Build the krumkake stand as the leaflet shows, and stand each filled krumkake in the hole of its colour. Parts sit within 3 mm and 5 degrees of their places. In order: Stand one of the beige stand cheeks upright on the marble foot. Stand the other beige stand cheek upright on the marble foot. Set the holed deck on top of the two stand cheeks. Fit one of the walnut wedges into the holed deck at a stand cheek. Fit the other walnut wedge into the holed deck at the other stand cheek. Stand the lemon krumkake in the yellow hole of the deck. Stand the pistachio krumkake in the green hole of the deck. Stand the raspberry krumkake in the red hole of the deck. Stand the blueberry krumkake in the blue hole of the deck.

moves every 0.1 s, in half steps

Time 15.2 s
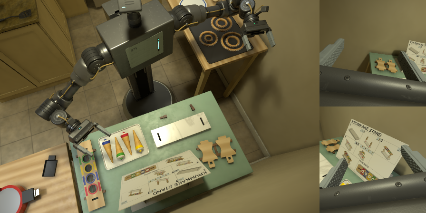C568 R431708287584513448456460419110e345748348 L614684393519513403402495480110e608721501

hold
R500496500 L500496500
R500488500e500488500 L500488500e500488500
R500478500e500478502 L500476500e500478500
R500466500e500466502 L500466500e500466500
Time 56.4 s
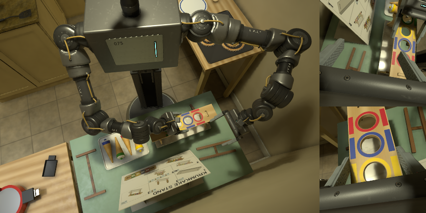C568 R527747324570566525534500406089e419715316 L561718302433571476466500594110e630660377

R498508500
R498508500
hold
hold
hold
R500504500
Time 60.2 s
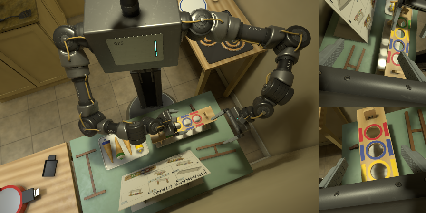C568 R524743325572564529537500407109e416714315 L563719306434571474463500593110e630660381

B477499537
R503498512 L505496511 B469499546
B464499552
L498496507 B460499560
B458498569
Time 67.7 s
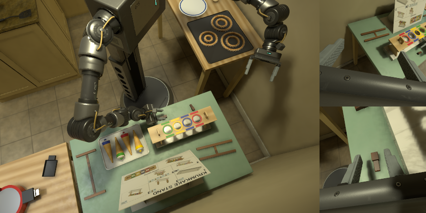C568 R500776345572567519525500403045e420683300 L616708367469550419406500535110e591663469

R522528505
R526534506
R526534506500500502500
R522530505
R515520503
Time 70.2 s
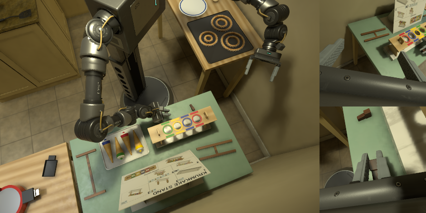C568 R509771348572567519526500403016e427683299 L616708367469550419406500535110e591663469

R532392515e498442482
R532390515500496500500e502440483
R536396514e510442483
R544402510500496500500e528444487
R561416506
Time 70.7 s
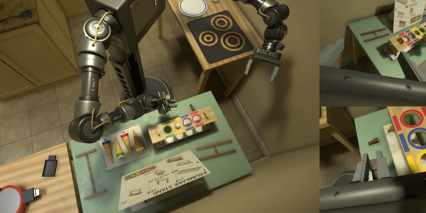C568 R518744351571567521529500404016e429668294 L616708367469550419406500535110e591663469

R579428502500496500500
R594442498
R601450494500496502500
R603456493
R603462492498498500500e587464510
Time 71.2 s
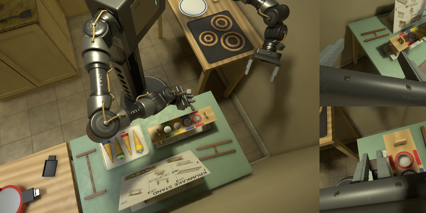C568 R542729350570567524532501405016e449657294 L616708367469550419406500535110e591663469

R596488487e580482516
R588518483500498500500e573502519
R584550480
R578570475
R570578475
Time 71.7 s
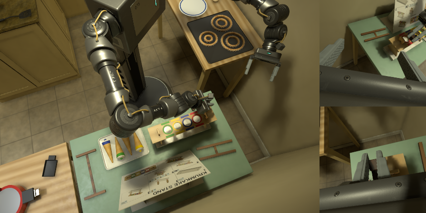C568 R565735346569568525533501406016e468659299 L616708367469550419406500535110e592663469

R560578477
R539566482
R517552486
R500534490
R493520496
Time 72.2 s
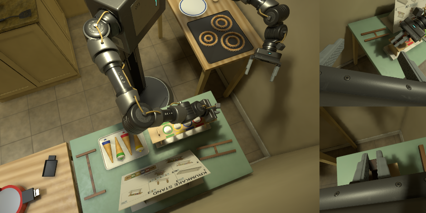C568 R574750341570568524533500406016e476670304 L616708367469550419406500535110e592663469

R493508498
hold
R500500500500498500500
hold
hold
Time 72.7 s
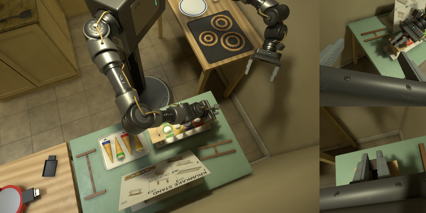C568 R573751341569568525534500406016e475670304 L616708367469550419406500535110e591663469

hold
R498500500
R496500499
R493502498
R493502498
R491500498
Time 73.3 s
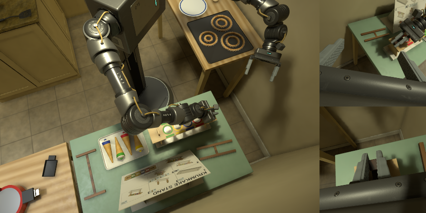C568 R572752340569567525534500406016e474671304 L616708367469550419406500535110e591663469

R491500498
R493500498
R496500499
hold
hold
hold
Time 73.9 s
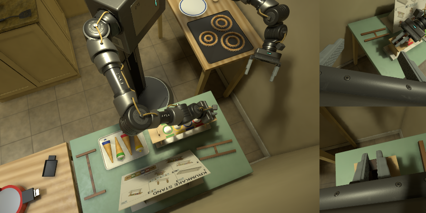C568 R571752340569568525534500406016e473671303 L616708367469550419406500535110e591663469

R498500499
R495500497
R493500498
R493500498
R494500499
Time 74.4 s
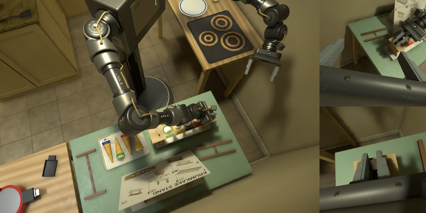C568 R570752339569567525534500406016e472670303 L616708367469550419406500535110e591663469

R494500499500500500511
hold
hold
hold
hold
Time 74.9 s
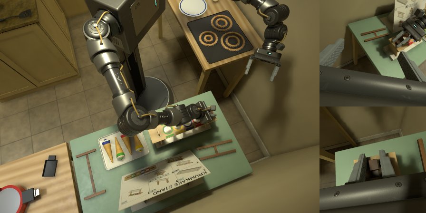C568 R569752339569567525534500406027e471670302 L616708367469550419406500535110e591663469

R500500500497500505500
R502502500495500512500
R504502501493500520500
R503504503491500529500e557458521
R502504501486500536500
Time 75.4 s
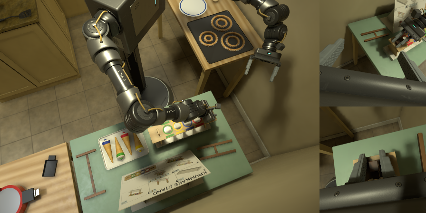C568 R569752339557579521534500406027e478665305 L616707367469550419406500535110e591663469

R502504501485500539500
R502504500485500539500
R500504500487500538500
R500504500487500538500
R500504500487500538500
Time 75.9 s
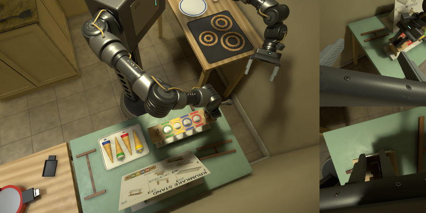C568 R570753340527596510534500406027e498655317 L616708367469550419406500535110e591663469

R500502500485500539500
R502500500486502536500
R502500501489500530500
R500498502493500520500
R498498500495500512500
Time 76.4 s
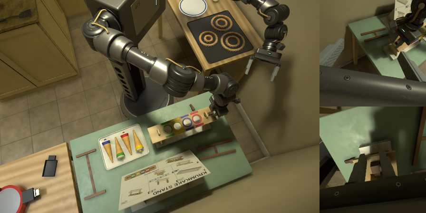C568 R570753340501600501533500406027e514654336 L616708367469550419406500535110e591663469

hold
hold
hold
R502500500500500500480
hold
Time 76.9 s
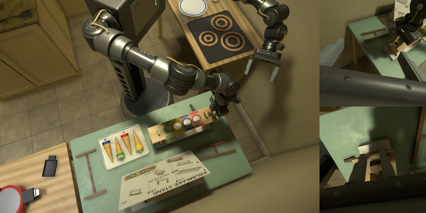C568 R570753340500600500533500406023e515654338 L616708367469550419406500535110e591663469

R500500502
hold
hold
hold
R498500499
hold
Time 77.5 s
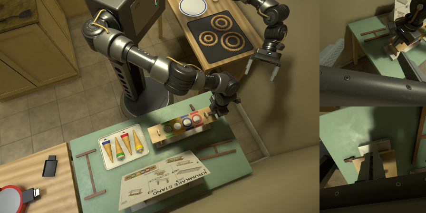C568 R570753340500600500533500406003e515654338 L616708367469550419406500535110e591663469

R493500498
R489500497
R486498495
R486498495
R489500497
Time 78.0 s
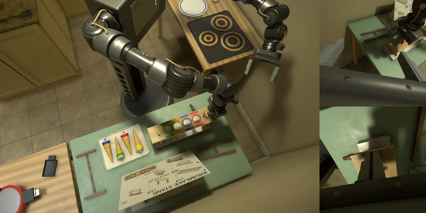C568 R567753339500600500533500406003e513653335 L616708367469550419406500535110e591663469

R493500498
R496500499
hold
hold
hold
R502494501
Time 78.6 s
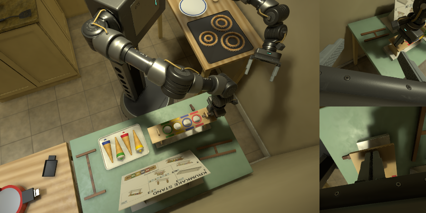C568 R566753338500600500533500406003e513653334 L616708367469550419406500535110e591663469

R505486503
R507468502
R503452505500502500540
R494436510500506498540
R484424518499512496540
